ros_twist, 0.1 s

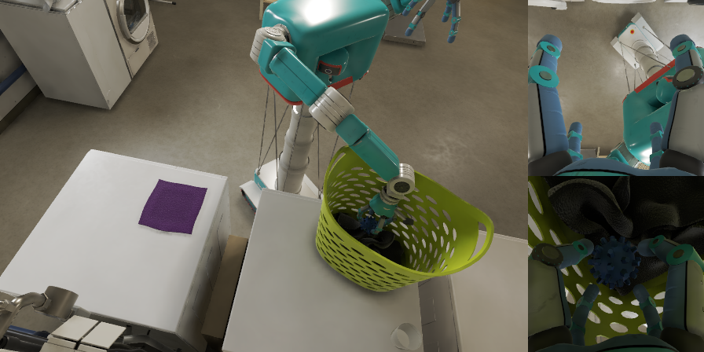R 598 -191 964, 8 -14 -99, -68 -73 5, 64, tips 0 -39 123, 38 0 123, 0 38 123, -38 0 123. L 356 -2 1480, 1 0 -100, 0 -100 0, 126, tips 0 73 123, 73 0 123, 0 -73 123, -73 0 123. Camera 755 -804 1877, -45 36 -82, 55 83 6

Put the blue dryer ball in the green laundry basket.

right_twist: {linear: {x: -0.004, y: 0.002, z: 0.002}, angular: {x: 0.00, y: 0.00, z: 0.00}}
right_gripper: {position: 0.067}
right_thumb: {thumb_x: 0.000, thumb_y: 0.000, thumb_z: 0.000}
right_index: {index_x: 0.013, index_y: 0.000, index_z: -0.001}
right_middle: {middle_x: 0.000, middle_y: 0.013, middle_z: -0.001}
right_ring: {ring_x: -0.014, ring_y: 0.000, ring_z: 0.000}
left_twist: {linear: {x: 0.000, y: 0.000, z: 0.000}, angular: {x: 0.00, y: 0.00, z: 0.00}}
left_gripper: {position: 0.126}
left_thumb: {thumb_x: 0.000, thumb_y: 0.000, thumb_z: 0.000}
left_index: {index_x: 0.000, index_y: 0.000, index_z: 0.000}
left_middle: {middle_x: 0.000, middle_y: 0.000, middle_z: 0.000}
left_ring: {ring_x: 0.000, ring_y: 0.000, ring_z: 0.000}
